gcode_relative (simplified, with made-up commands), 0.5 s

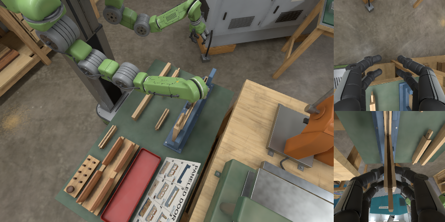R 641 -19 250, -4 57 -82, -100 -3 2, 15, tips 19 -15 145, 18 16 145, -18 16 145, -18 -15 145. L 495 390 168, 26 25 -93, 96 -7 25, 35, tips 18 25 147, 18 -25 146, -18 -25 146, -18 25 146. Base. Camera 712 -497 972, -19 38 -91, 88 47 1

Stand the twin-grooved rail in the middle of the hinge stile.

T1 G91 G1 X0.1 Y-0.5 Z-0.9 A0.0 B0.0 C0.0 S16.5
T1 M100 (thumb) 0.1 -32.6 18.8
T1 M100 (index) 0.0 44.0 29.0
T1 M100 (middle) 0.0 42.9 27.9
T1 M100 (ring) 0.0 -42.9 28.0
